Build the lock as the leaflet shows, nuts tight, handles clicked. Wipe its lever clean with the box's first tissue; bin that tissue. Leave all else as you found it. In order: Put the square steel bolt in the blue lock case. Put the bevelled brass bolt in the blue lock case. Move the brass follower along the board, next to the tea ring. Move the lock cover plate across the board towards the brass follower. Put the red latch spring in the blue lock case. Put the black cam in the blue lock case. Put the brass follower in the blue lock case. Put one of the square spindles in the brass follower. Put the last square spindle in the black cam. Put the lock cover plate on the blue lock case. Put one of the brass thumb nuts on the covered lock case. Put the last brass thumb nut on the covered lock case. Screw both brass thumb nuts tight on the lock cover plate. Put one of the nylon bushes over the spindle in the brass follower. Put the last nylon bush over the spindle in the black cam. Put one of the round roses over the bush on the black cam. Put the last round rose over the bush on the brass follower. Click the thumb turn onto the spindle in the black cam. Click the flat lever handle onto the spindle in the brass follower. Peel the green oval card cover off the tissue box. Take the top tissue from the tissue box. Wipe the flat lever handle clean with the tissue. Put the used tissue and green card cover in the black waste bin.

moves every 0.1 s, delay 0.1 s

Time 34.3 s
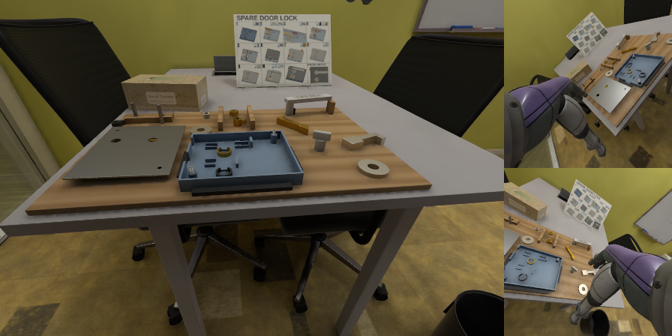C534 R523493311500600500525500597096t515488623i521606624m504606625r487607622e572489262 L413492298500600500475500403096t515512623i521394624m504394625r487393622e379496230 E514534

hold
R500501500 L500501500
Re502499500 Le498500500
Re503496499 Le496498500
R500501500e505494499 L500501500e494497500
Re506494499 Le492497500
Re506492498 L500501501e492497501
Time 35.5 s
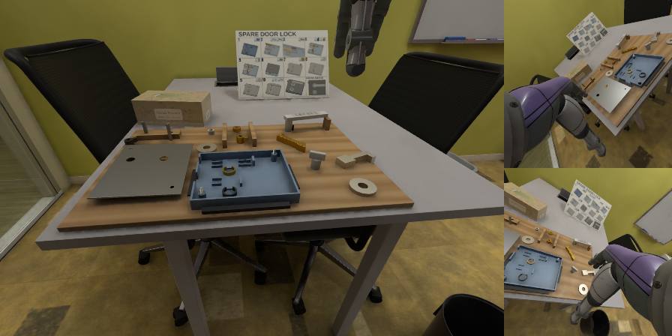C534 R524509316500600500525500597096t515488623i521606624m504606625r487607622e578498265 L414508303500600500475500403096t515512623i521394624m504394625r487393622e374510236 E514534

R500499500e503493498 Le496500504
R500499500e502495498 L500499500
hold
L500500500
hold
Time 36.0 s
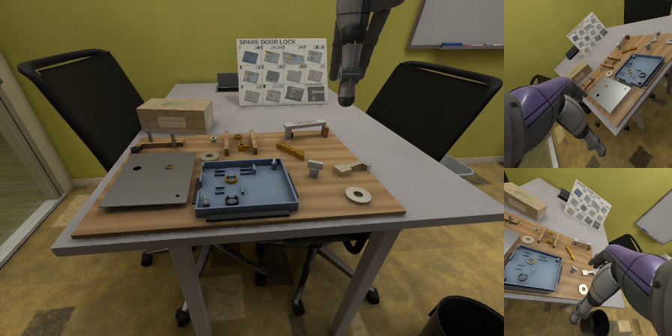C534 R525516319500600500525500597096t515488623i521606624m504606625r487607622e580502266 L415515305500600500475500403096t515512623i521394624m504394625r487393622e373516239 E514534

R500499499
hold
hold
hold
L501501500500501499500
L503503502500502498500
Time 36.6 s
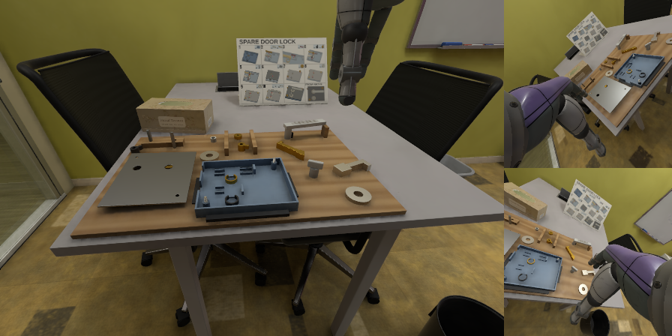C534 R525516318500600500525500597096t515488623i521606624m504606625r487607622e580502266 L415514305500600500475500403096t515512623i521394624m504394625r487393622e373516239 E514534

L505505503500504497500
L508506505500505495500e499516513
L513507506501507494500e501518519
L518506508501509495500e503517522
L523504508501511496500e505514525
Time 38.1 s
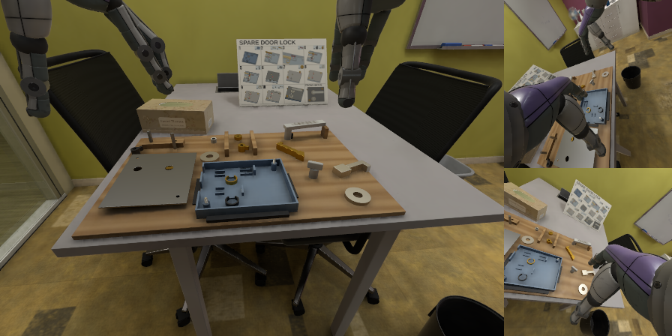C534 R525516319500600500525500597096t515488623i521606624m504606625r487607622e580502266 L462516308503600499418502443096t515512623i521394624m504394625r487393622e390521279 E514534

L509498497500504502500e506494505
Le501498501
hold
hold
hold
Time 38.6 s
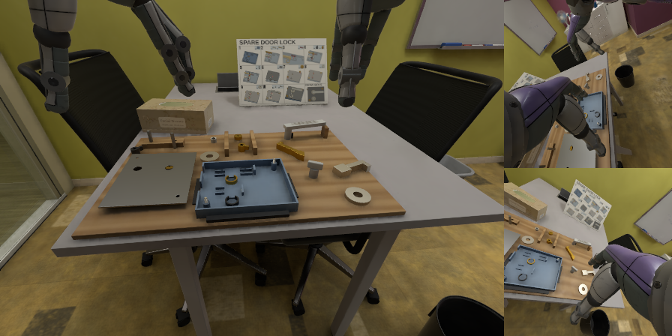C534 R525516319500600500525500597096t515488623i521606624m504606625r487607622e580502266 L467516306500600500414500449096t515512623i521394624m504394625r487393622e393518282 E514534

L500500500
R500500500 L500501500
hold
R500501500e501498500 Le497497496
Re503496498
Re502495498 Le494494493
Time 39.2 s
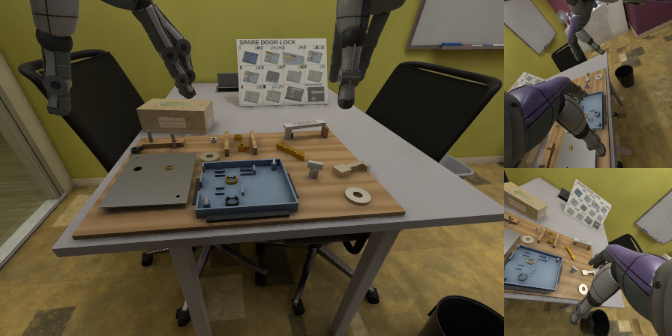C534 R525517319500600500525500597096t515488623i521606624m504606625r487607622e580503266 L467517306500600500414500449096t515512623i521394624m504394625r487393622e393519281 E514534

Re502495499 Le494494493
R500501501e502493498 Le494492492
Re503492497 L500501500e493491491
Re503493497 Le493491491
Re503492497 Le494490491
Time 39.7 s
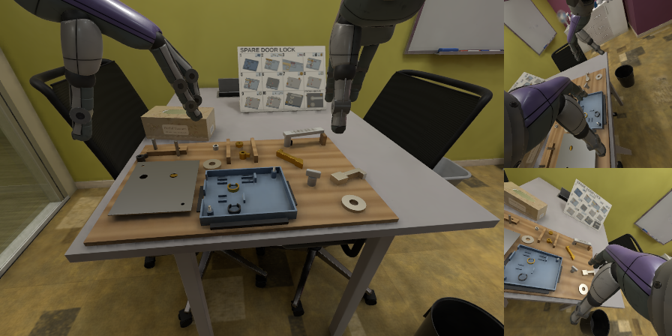C534 R526525321500600500525500597096t515488623i521606624m504606625r487607622e582507267 L467525309500600500414500449096t515512623i521394624m504394625r487393622e390522280 E514534

R500501500e503492497 Le494490491
Re503491497 Le494488490
Re503491497 Le494487490
Re503489496 Le493486489
Re502490497 Le494487491
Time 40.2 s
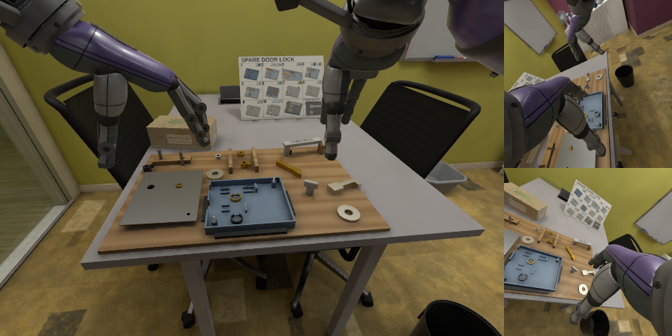C534 R526536324500600500525500597096t515488623i521606624m504606625r487607622e584513269 L468536312500600500414500449096t515512623i521394624m504394625r487393622e388527278 E514534

Re502491497 Le495487491
Re502491497 Le495487492
Re502492498 Le496489493
Re502491498 Le496488493
Re502489497 Le495485492
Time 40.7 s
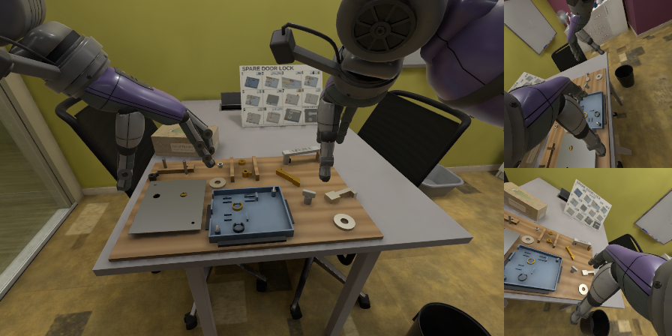C534 R527546327500600500525500597096t515488623i521606624m504606625r487607622e586518269 L469546314500600500414500449096t515512623i521394624m504394625r487393622e386529276 E514534

Re502490497 Le496485492
Re501490497 Le496485493
Re501490497 Le497485493
Re501489497 Le497485494
R500499500e501489497 Le497486494
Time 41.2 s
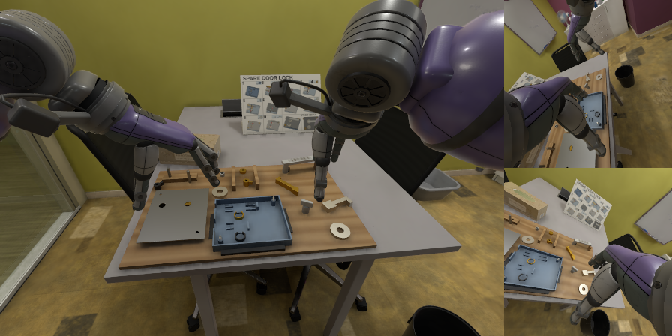C534 R528558329500600500525500597096t515488623i521606624m504606625r487607622e588524270 L469557317500600500414500449096t515512623i521394624m504394625r487393622e385533275 E514534

Re501491498 L500499500e498488495
Re500494498 Le498490497
Re500495499 Le499492497
hold
R500498500 Le500495499
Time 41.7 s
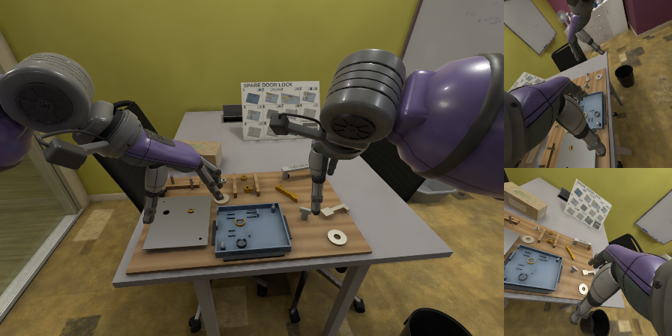C534 R528567331500600500525500597096t515488623i521606624m504606625r487607622e588528271 L470566319500600500414500449096t515512623i521394624m504394625r487393622e384535274 E514534

L500499500
L500498500
hold
R500499500
hold
hold
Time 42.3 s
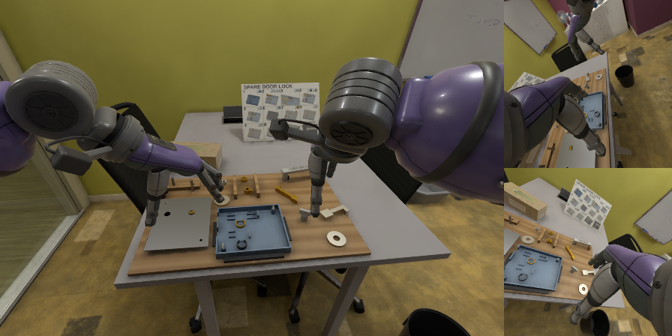C534 R528568331500600500525500597096t515488623i521606624m504606625r487607622e588529271 L470567319500600500414500449096t515512623i521394624m504394625r487393622e384535274 E514534

B501500501
B508499507
B520497517
L501501502500500500500 B533495528
B545493537
L501501503 B552492543
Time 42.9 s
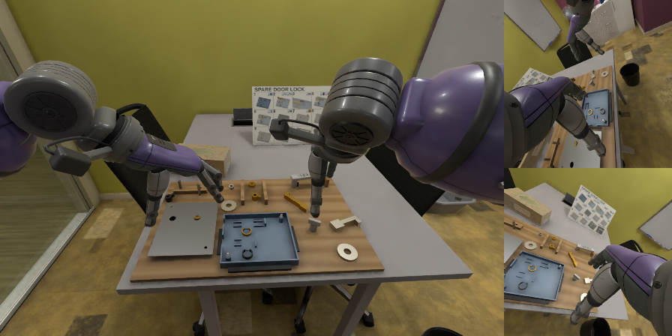C534 R528568332500600500525500597096t515488623i521606624m504606625r487607622e588529268 L470567319500600500414500449096t515512623i521394624m504394625r487393622e384535274 E514534

B558492549
B560492550
B560492550
B555493546
B547494540
